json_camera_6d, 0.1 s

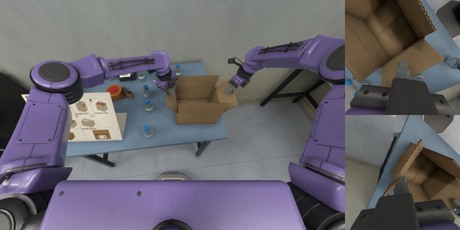R 303 -132 716, -23 49 84, -68 54 -50, 0. L -5 -121 708, 24 48 85, -68 71 -21, 0. Base. Head 0 60. Camera 758, 0 -50 -87
{"right": {"position": [0.303, -0.132, 0.716], "rotation": [0.699, 0.686, -0.201, -0.675, 0.542, -0.500], "gripper": 0.000}, "left": {"position": [-0.005, -0.121, 0.708], "rotation": [0.698, 0.524, -0.489, -0.677, 0.706, -0.209], "gripper": 0.000}, "base": [0.000, 0.000, 0.000], "head": [0.000, 1.050]}

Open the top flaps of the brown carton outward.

{"right": {"position": [0.328, -0.120, 0.741], "rotation": [0.680, 0.717, -0.150, -0.656, 0.505, -0.561], "gripper": 0.000}, "left": {"position": [-0.030, -0.106, 0.732], "rotation": [0.679, 0.491, -0.546, -0.657, 0.738, -0.154], "gripper": 0.000}, "base": [0.000, 0.000, 0.000], "head": [0.000, 1.050]}
